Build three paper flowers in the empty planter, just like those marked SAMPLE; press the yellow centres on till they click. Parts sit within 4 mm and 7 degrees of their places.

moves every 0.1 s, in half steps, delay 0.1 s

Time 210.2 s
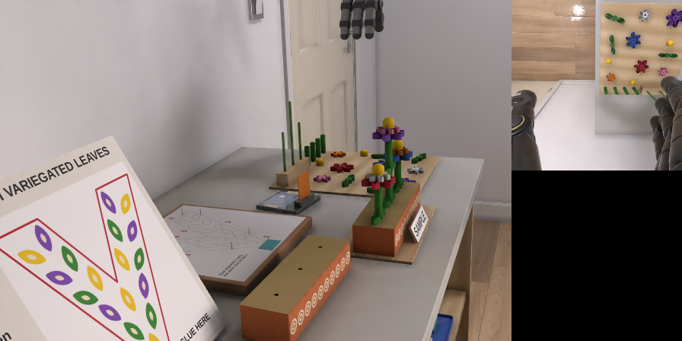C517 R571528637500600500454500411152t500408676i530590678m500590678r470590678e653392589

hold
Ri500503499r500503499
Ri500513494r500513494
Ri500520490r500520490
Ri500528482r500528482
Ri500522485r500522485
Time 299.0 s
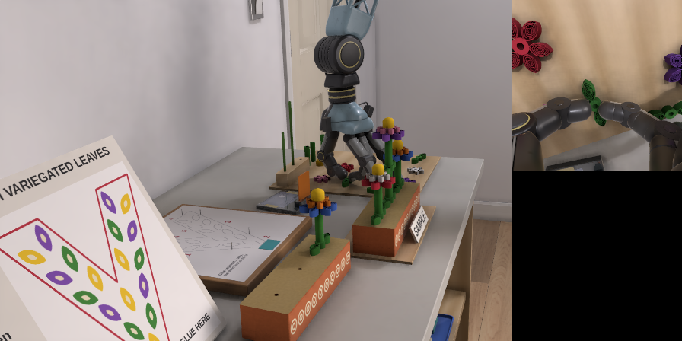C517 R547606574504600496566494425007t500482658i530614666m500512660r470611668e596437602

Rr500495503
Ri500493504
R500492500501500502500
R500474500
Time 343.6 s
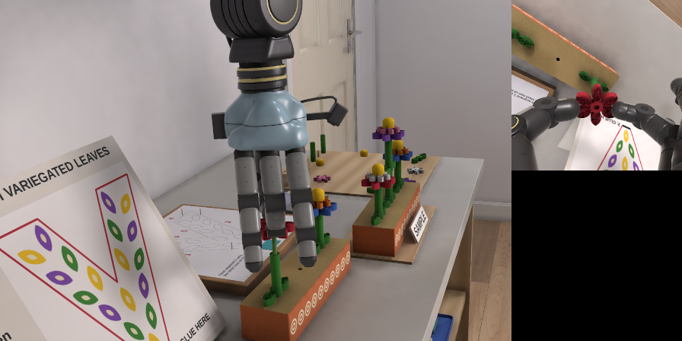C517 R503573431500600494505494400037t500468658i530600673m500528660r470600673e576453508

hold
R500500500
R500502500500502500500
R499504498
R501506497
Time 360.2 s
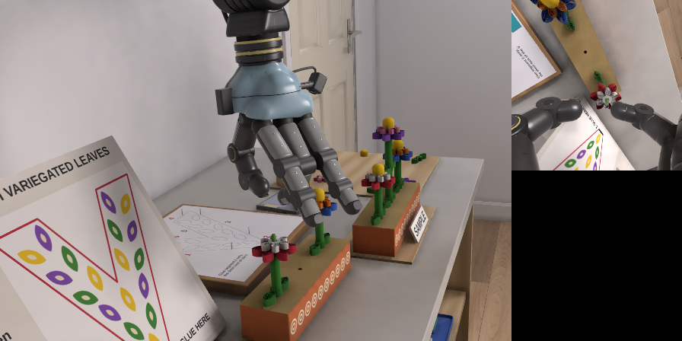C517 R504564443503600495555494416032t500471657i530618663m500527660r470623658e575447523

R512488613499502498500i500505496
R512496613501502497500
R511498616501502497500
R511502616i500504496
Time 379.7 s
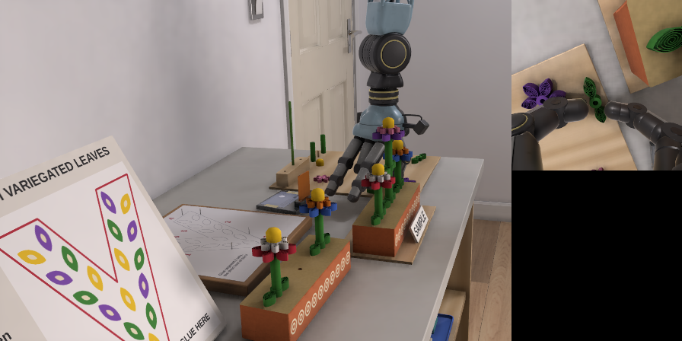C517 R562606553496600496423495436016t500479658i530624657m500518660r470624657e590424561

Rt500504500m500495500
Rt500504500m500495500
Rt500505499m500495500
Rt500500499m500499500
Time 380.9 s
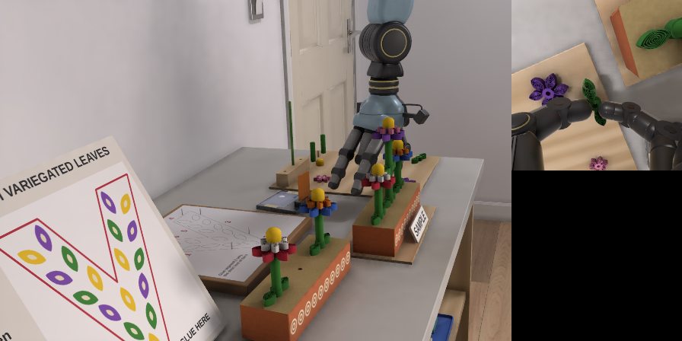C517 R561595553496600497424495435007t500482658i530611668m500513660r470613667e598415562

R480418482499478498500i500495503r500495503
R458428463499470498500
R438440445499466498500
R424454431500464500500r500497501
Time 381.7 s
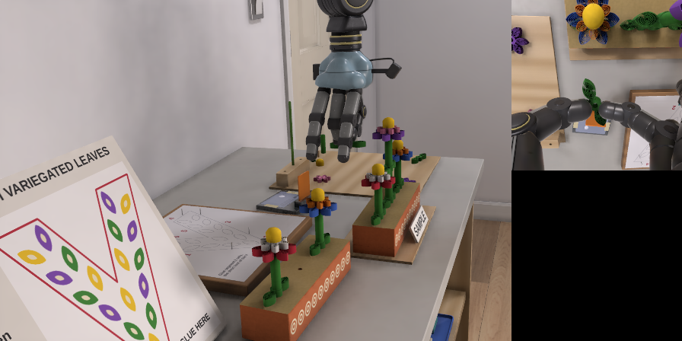C517 R537573531498600495460495409007t500482658i530606671m500513660r470605671e602412562

R427482417500464500500
R433482412498464501500
R438482408498464501500
R443482404499464503500
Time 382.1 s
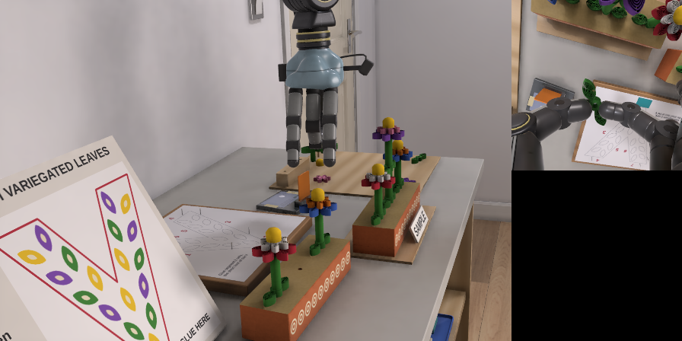C517 R523570513500600495485495401007t500482658i530606671m500513660r470605671e594419558

R452480399499466503500
R460480398498466501500
R466480395500464500500
R473482392500464500500
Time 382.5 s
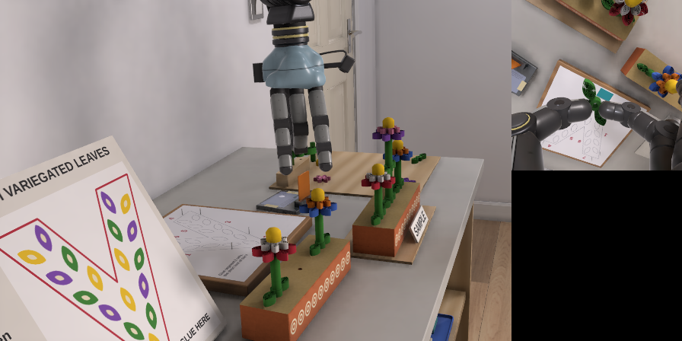C517 R514565492502600495510494401007t500482658i530606671m500513660r470605671e587426550

R480484390499464503500
R485490390499464503500
R487498389498464501500
R487518391498464501500
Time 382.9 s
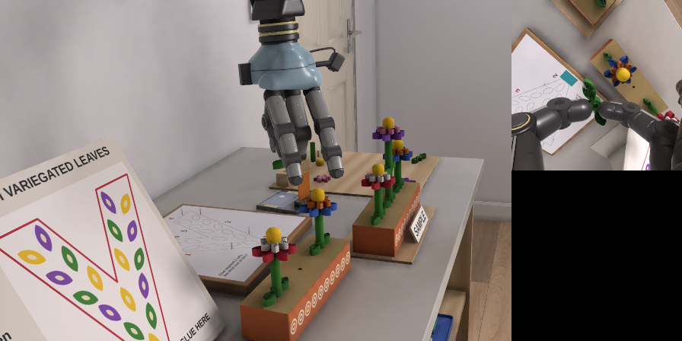C517 R510563469503600495536494407007t500482658i530606671m500513660r470605671e581434539

R487538400498466501500
R490564420501466502500
R493586443501466502500
R497596469498472501500
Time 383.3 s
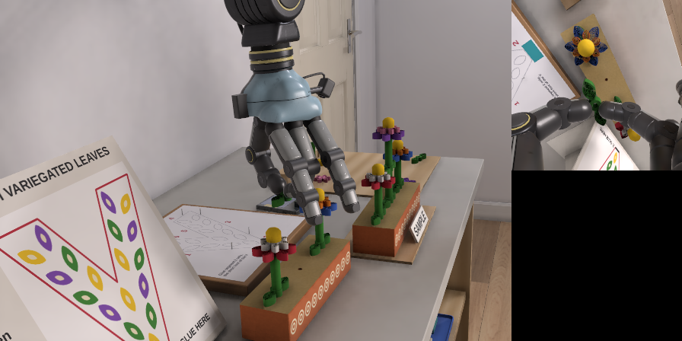C517 R508575452504600496558495419007t500482658i530606671m500513660r470605671e573449528

R498594490498482501500
R501574502499490503500
R503552501
R503524501
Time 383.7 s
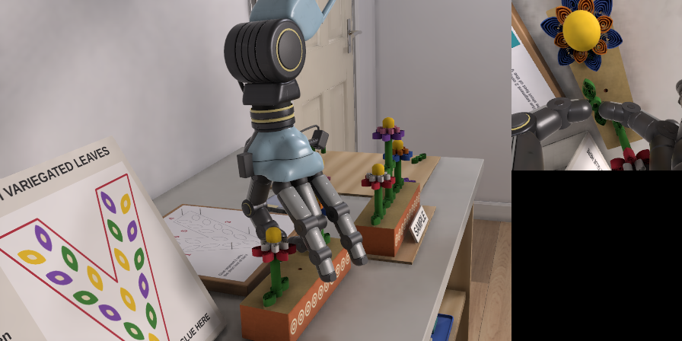C517 R507591450504600496565494424007t500482658i530606671m500513660r470605671e569459525

R501510502
Rt500502499m500495497
hold
R502500499
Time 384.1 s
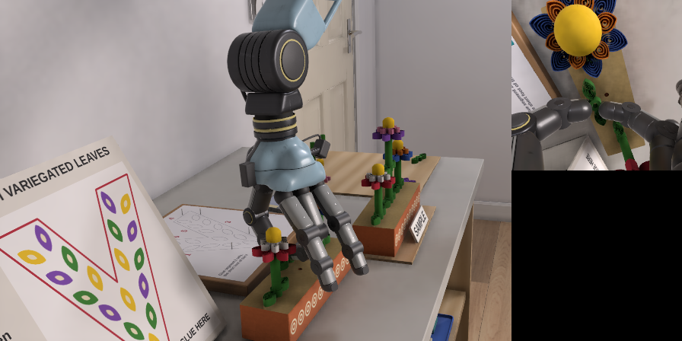C517 R507592450504600496565494424007t500482658i530606671m500512660r470605671e569459525

R512504493
R523508487
R522512489500502500500
R513512495e497506503
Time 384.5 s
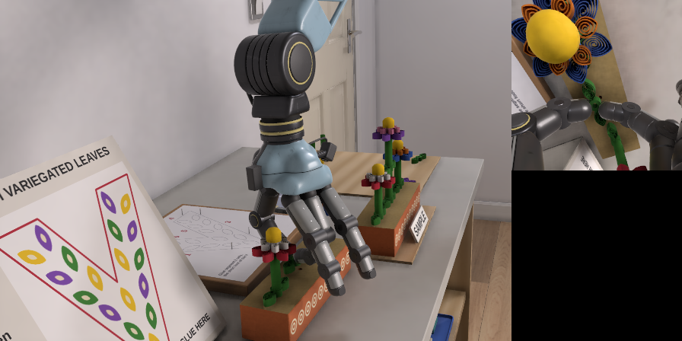C517 R511594448504600496565495424007t500482658i530606671m500512660r470605671e570459523

R504508499e496508506
Re497506503
hold
hold
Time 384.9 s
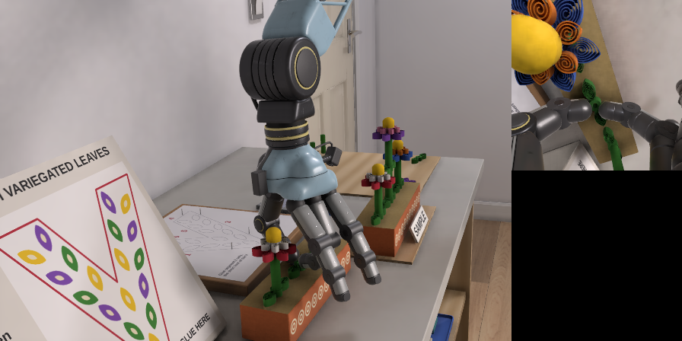C517 R511595448504600496564495424007t500482658i530606671m500513660r470605671e569460524

Rm500496498
R500498500t500501500m500499500
Rt500499500m500501500
hold
Rt500498500m500502500
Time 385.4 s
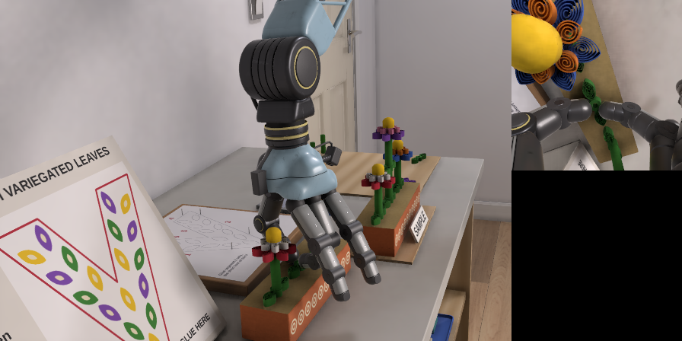C517 R511595448504600496564494424008t500482658i530606671m500513660r470605671e569460524

R500496500t500496500i500507496m500505500r500507496
R501480502t500494500i500513491m500508500r500512493
R500460504500498500500t500491500i500514490m500511500r500513492
R501430513t500493500i500511491r500512491
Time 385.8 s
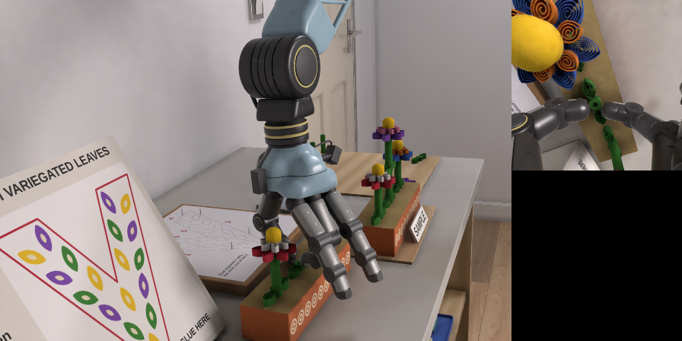C517 R511592448504600496564494424018t500477658i530614666m500519660r470614666e570457525

R502410523t500496500i500508494r500508493
R502400544499498498500i500505496
R503408568
R503424589499498498500
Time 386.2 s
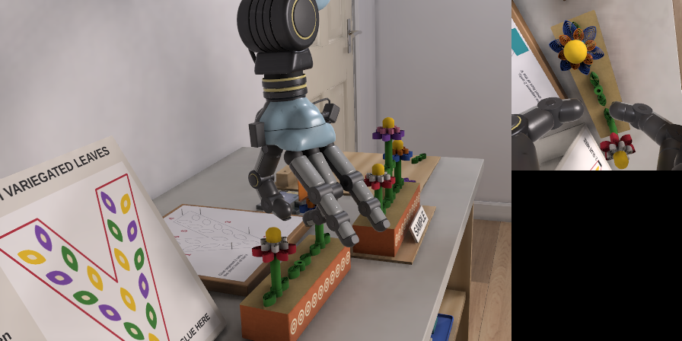C517 R511574455504600496566494425030t500472658i530624657m500525660r470623658e575444534

R503442602r500501499
R504460610
R504474614499498498500
R504482619
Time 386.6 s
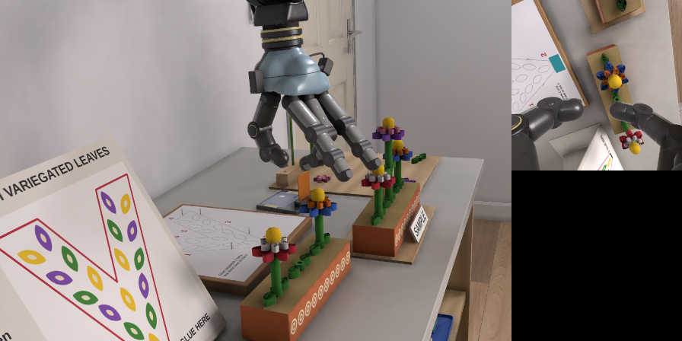C517 R512563475504600495566494425030t500472658i530624657m500526660r470624657e581433550

R504486619
R505488618
R505488616501498497500
R505488616
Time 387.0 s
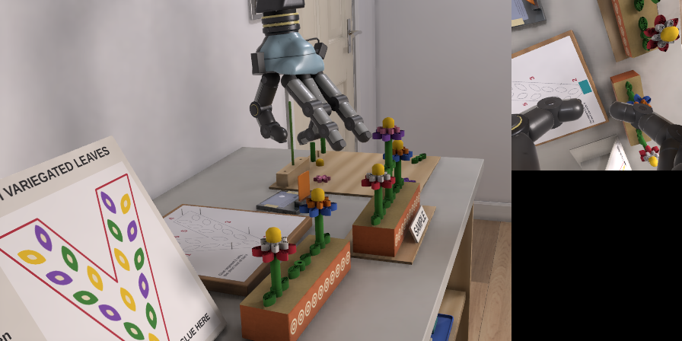C517 R514561500504600495567493426030t500472658i530624657m500526660r470624657e587428565

R505488616499498498500
R505490618
R504488619
R505488618502498499500
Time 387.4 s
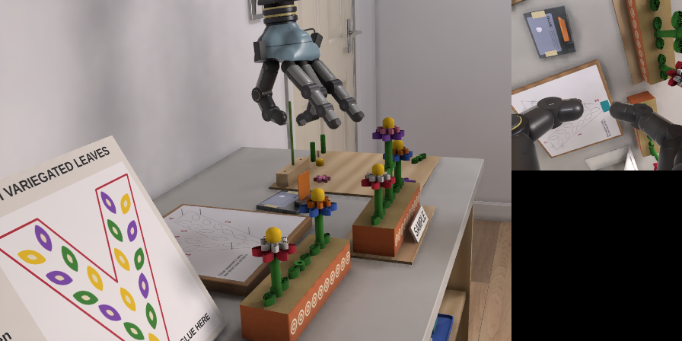C517 R514558524505600494568493427030t500472658i530624657m500526660r470624657e594424579

R505488616
R505488616499498498500
R503488617
R504488619
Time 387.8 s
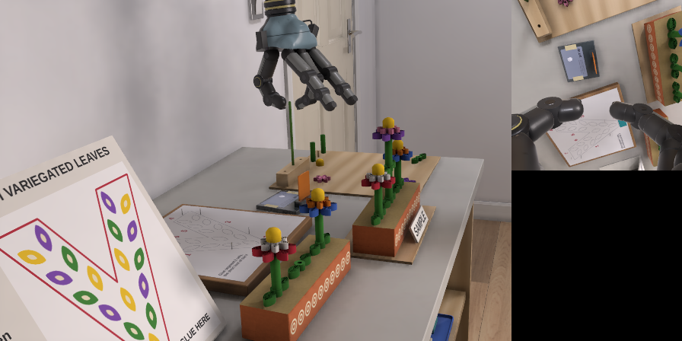C517 R516556548505600494569492428030t500472658i530624657m500526660r470624657e601423591

R505488616500498500500
R505490616e533504556
R505496616e528510556
R503506613
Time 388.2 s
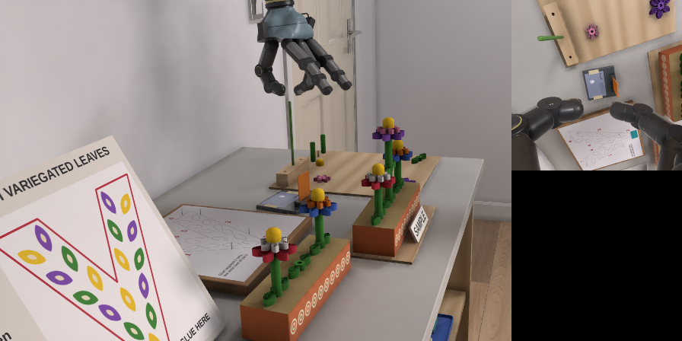C517 R517553572505600494570492429030t500472658i530624657m500526660r470624657e608424603

R503518602502498499500
R502528572
R503532542500498500500
R501522514
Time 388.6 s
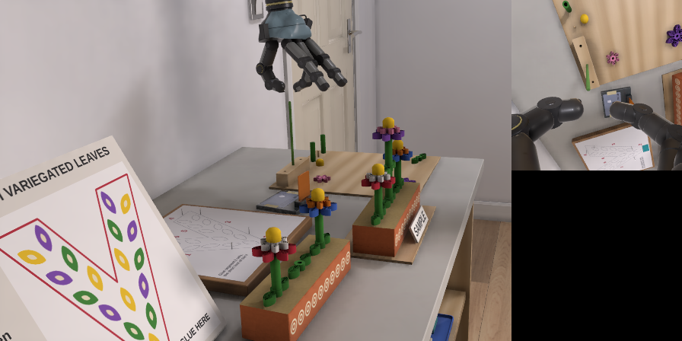C517 R517558591506600494571492430030t500472658i530624657m500526660r470624657e610428610

hold
hold
hold
hold
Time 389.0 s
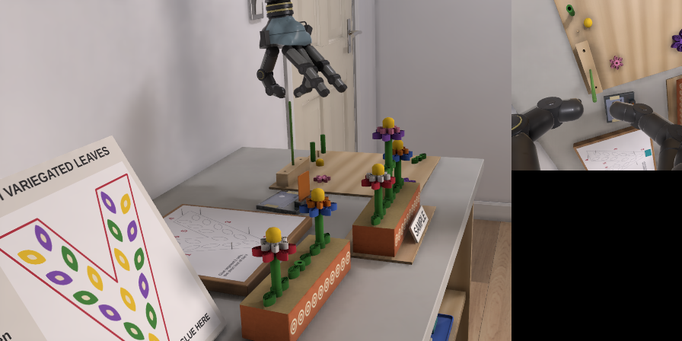C517 R517559592506600494571492430030t500472658i530624657m500526660r470624657e610428611

R500532500t500502500m500498500
R499564498t500505500m500495500
R499580498t500505500
R499570498t500504500m500495500
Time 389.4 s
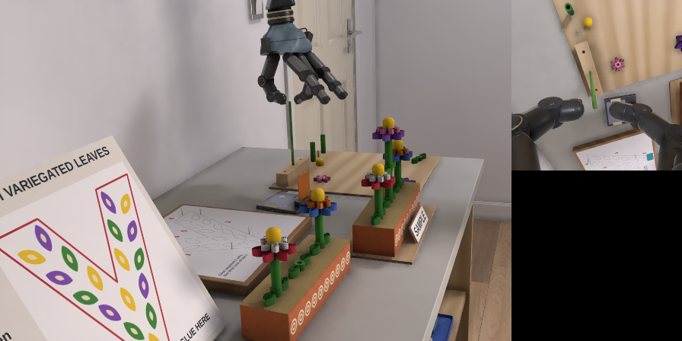C517 R517568592506600494571491430025t500474658i530624657m500523660r470624657e606434612

R502560499t500503500m500495500
R503554501t500503500m500495500
R500548500t500503500m500495500
R500538500t500504500m500495500
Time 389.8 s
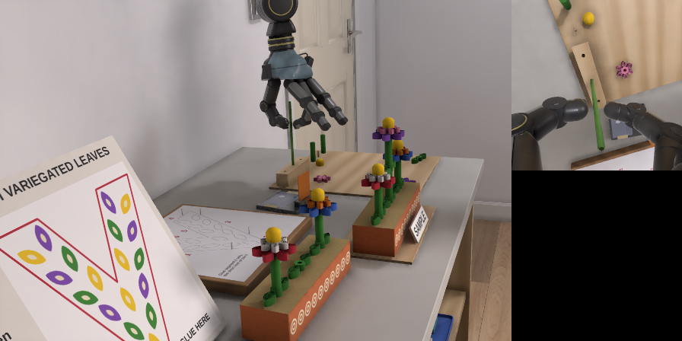C517 R517580592506600494571491430016t500478658i530624657m500517660r470624657e601440613

R500522500t500504499m500495500
Rt500504499m500495500
Rt500504499m500495500
Rt500504500m500495500
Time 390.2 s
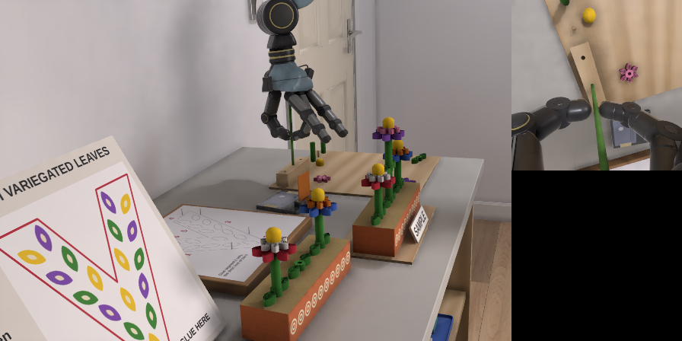C517 R517584592506600494571492430006t500482658i530624657m500511660r470624657e600441613

Rt500504500m500496500
Rt500501499m500498498r500500501
R500498500t500502498i500497503m500494496r500495504
R500484500t500505496i500493506m500489493r500493506
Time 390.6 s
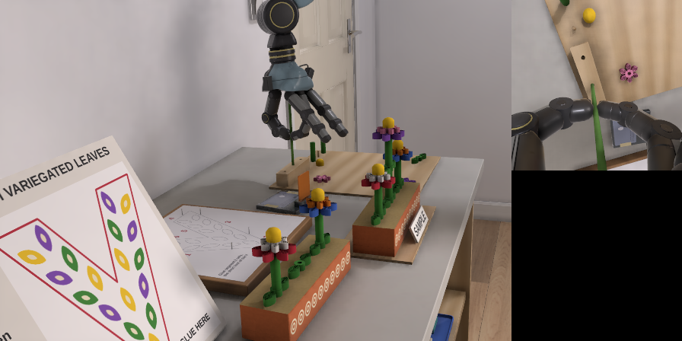C517 R517584592506600494571492430002t500484658i530624657m500510660r470625657e600441613

R500464500i500493506r500493506
R501446497t500507497i500492506m500489494r500492506
R499442492i500492506r500492506
R493452466i500492506r500492506
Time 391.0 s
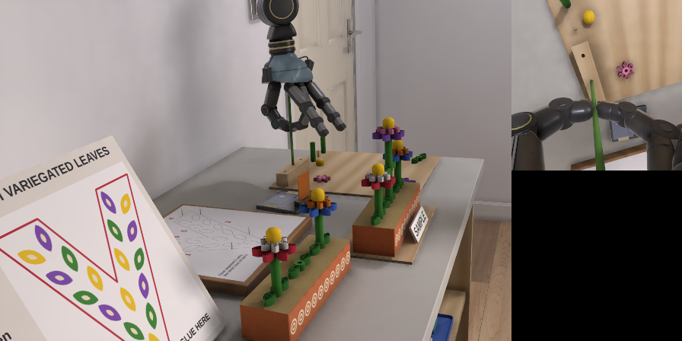C517 R517576591505600494571492430000t500484657i530616664m500508659r470615664e604436612

R486466437499498498500i500492505r500492505
R480478409501496497500i500492505r500492505
R478486395502496499500r500492505
R477490387500496500500i500493504r500492505
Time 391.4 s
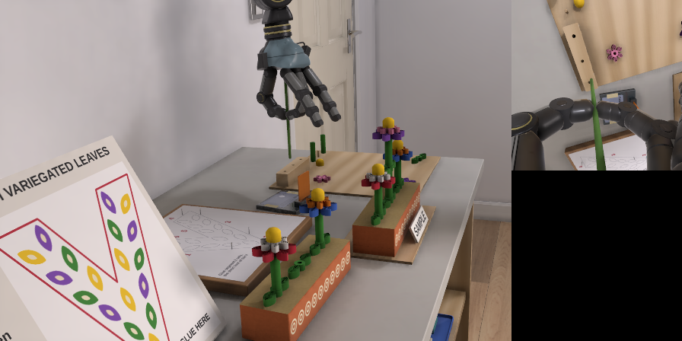C517 R514570577506600494572492431000t500485657i530606671m500508659r470606671e600433603

R476490385r500493504
R477492387500498500500
R478492384500496500500i500497502
R479490386e467510448
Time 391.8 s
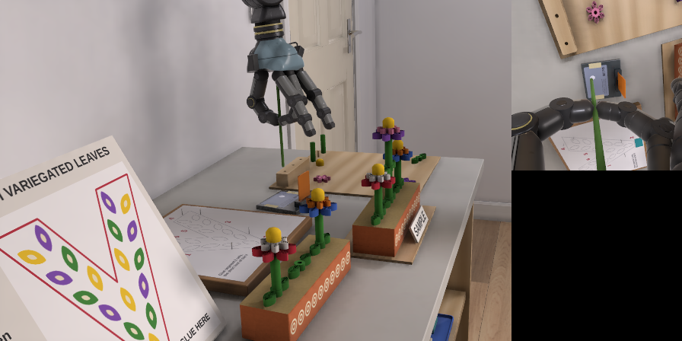C517 R509568554506600495573492432000t500485657i530601674m500508659r470599675e592433591

R481490385498498501500
R485492385498498501500i500500499r500498500
R487490385500496500500
R491490383500496500500
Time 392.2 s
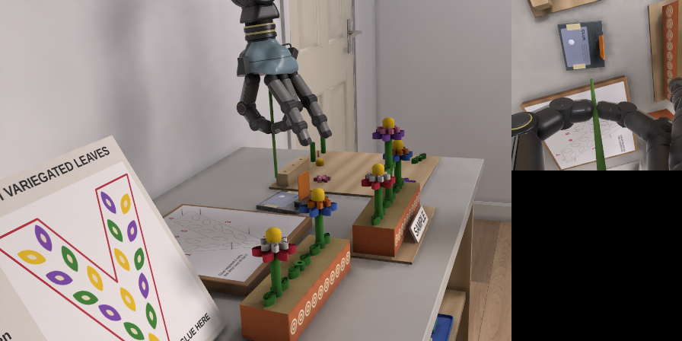C517 R505566530507600494575491434000t500485657i530599675m500508659r470597676e585436579

R493490384i500496501r500498501
R498490385499498503500
R500490384499496503500
R503490383500496500500
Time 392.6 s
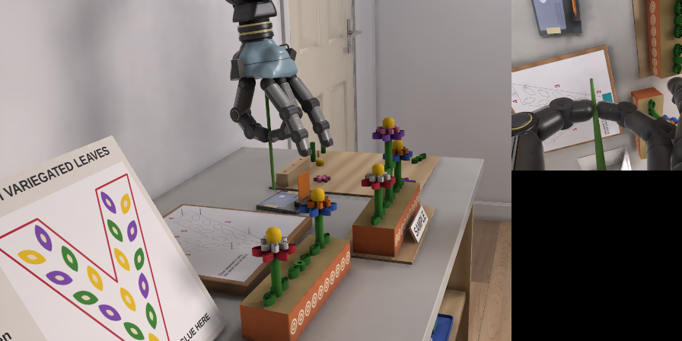C517 R504564506506600495576492435000t500485657i530596675m500508659r470595676e581437565

R506492384500496500500
R508492383
R509490385
R511492384500498500500
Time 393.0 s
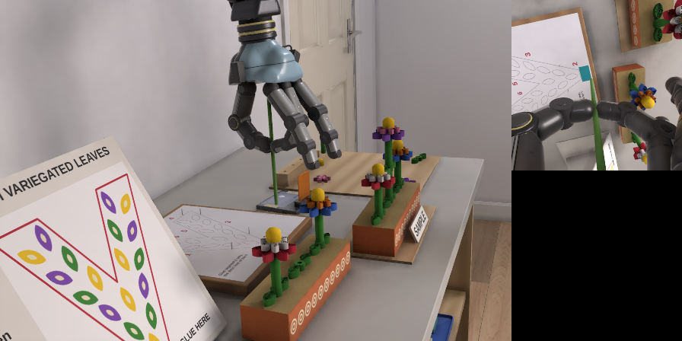C517 R505562481507600495577492437000t500485657i530595676m500508659r470594676e577440550

R509496385500496500500
R510508389498496501500
R508518400498496501500
R507530431
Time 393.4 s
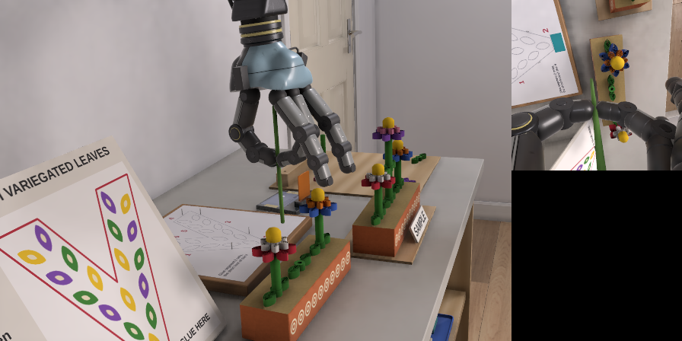C517 R507563458507600495579491439000t500485657i530595676m500508659r470594676e574445535

R504532460
R501522487499498503500
hold
hold
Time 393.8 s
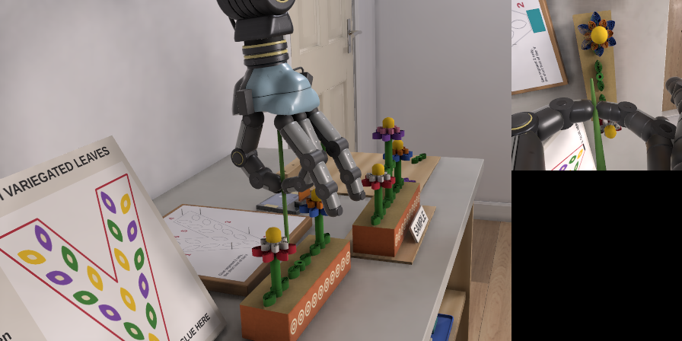C517 R507568451507600495580492440000t500485657i530595676m500508659r470594676e573449531

R500498500
R502500499
R512502493
R524506491498500501500e502496506
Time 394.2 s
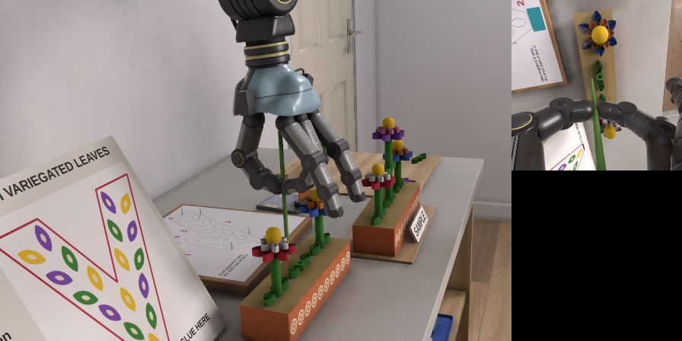C517 R508568450506600495580492440000t500485657i530595676m500508659r470594676e573448531

R524508491
R516510496
hold
hold
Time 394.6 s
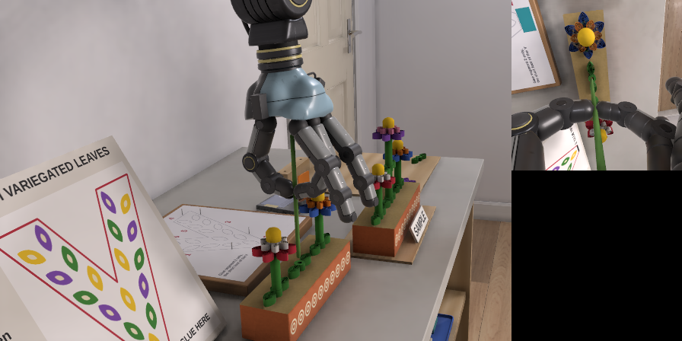C517 R512570449506600494580492440000t500485657i530595676m500508659r470594676e573448532

hold
hold
R500502500
R500504500
R500506500
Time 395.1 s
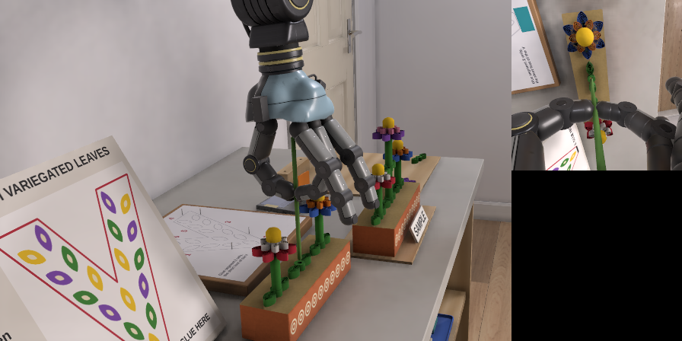C517 R512570448506600494580492440000t500485657i530595676m500508659r470594676e573448531

R500508500
R500510500
R500510500
R500510500
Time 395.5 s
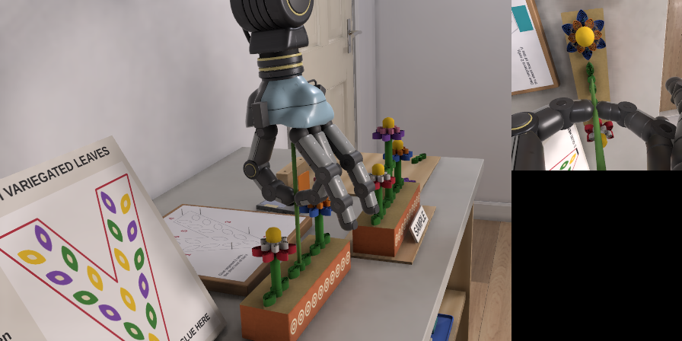C517 R511572448506600494580492440000t500485657i530595676m500508659r470594676e573449531

R501510502
R501510502
R503510501
R502510499
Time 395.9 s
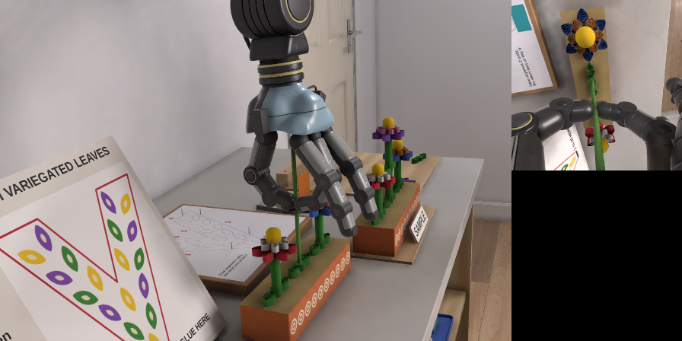C517 R512575449506600494580492440000t500485657i530595676m500508659r470594676e572450531

R500510500
R500510500
R500512500
R500512500
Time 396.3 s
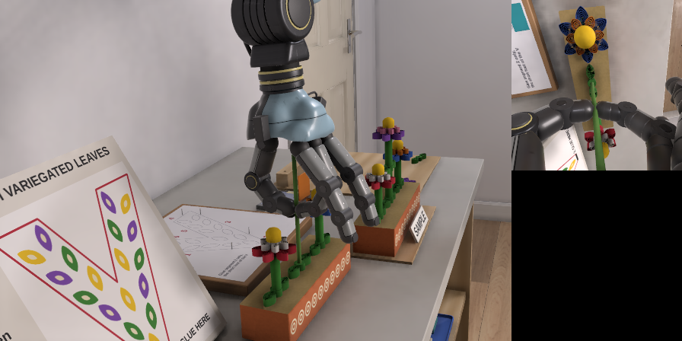C517 R512577448506600494580492440000t500485657i530595676m500508659r470594676e572452530

R501510502
R501508502
R501510502
R500510500
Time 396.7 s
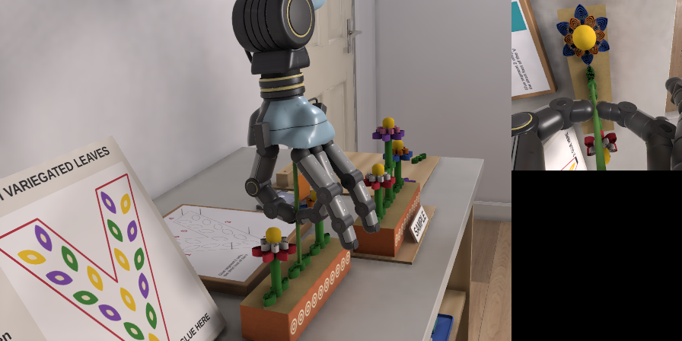C517 R512579448506600494580492440000t500485657i530595676m500508659r470594676e571453530

R500510500
R501510502
R501510502
R501510502
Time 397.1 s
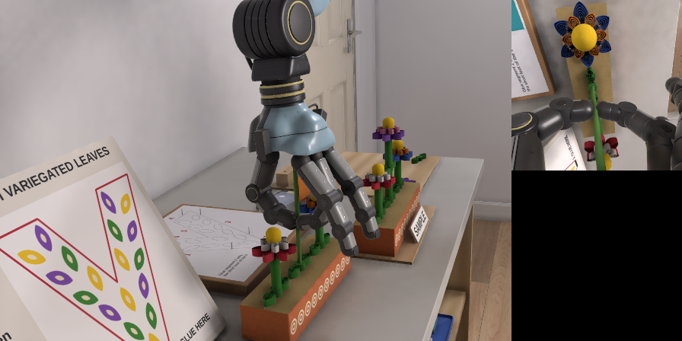C517 R512581449506600494580492440000t500485657i530595676m500508659r470594676e571454530

R500510500
hold
R500498500
hold
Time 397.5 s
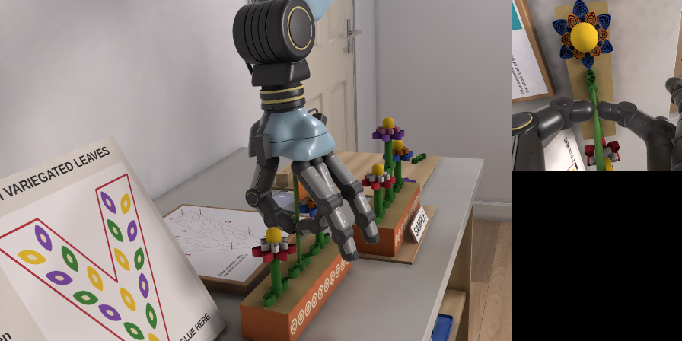C517 R512582448506600494580492440000t500485657i530595676m500508659r470594676e570455530

hold
R501498502
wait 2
Rt500504498m500493497
R500496500t500501499m500498499
Rt500499500m500500499
Rm500500499
